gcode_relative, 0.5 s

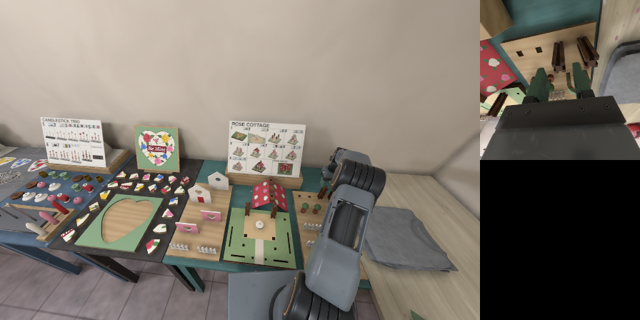R 550 -314 122, 1 0 -100, -16 -99 0, 42. Base. Camera 24 163 766, 75 -3 -66, -4 -100 0

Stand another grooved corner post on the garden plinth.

G91 G1 X2.2 Y0.5 Z-43.2 A0.0 B0.3 C0.3 S13.7
